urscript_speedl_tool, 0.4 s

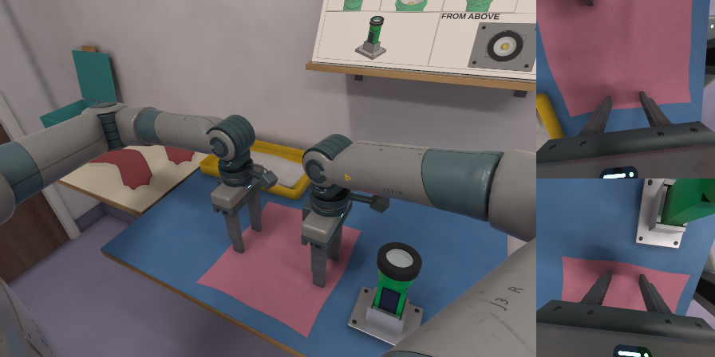R 78 546 441, 0 100 0, -51 0 -86, 63. L -89 546 542, 1 100 0, -51 0 -86, 64. Base. Camera 560, -4 58 81, 100 8 0

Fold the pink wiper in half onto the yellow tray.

speedl(in_tool([0.000, 0.001, 0.000, 0.00, -0.02, 0.00]), a=5) # right
rq_move(139) # right
speedl(in_tool([0.000, 0.000, 0.001, 0.00, -0.02, 0.00]), a=5) # left
rq_move(134) # left
set_base([0.000, 0.000, 0.000])
